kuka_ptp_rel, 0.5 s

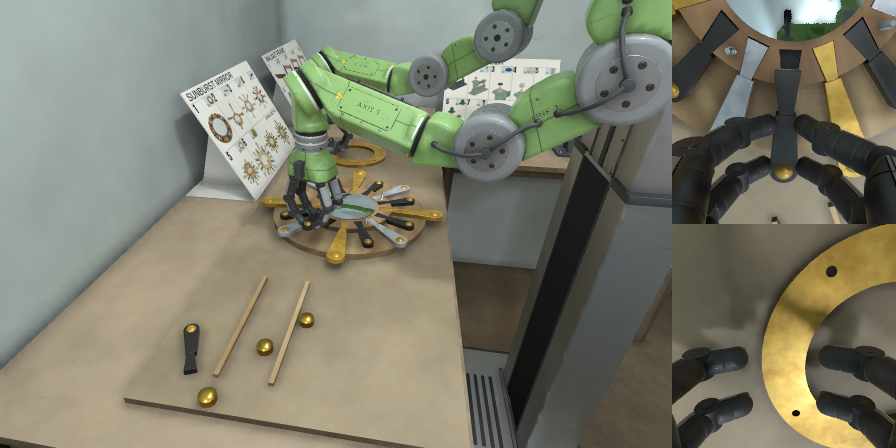R joints 23 10 35 50 141 117 -80, 526 -384 841, 0 0 -100, -95 -31 0, 45, tips 19 -31 131, 18 30 131, -18 31 130, -18 -31 130. L joints -16 -16 56 65 49 -133 43, 462 91 885, 0 0 -100, -93 36 0, 11, tips 19 14 145, 18 -13 144, -18 -16 146, -18 17 145. Torso joints 774. Base. Camera 290 786 1304, 15 -84 -52, -98 -18 0

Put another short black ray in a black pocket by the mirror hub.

R: PTP_REL {A1 0.03, A2 -0.05, A3 0.03, A4 0.04, A5 0.01, A6 0.01, A7 -0.03}
R: GRIP(45.2)
L: PTP_REL {A1 -1.34, A2 0.31, A3 -2.65, A4 0.11, A5 -2.53, A6 3.80, A7 -1.58}
L: GRIP(0.0)
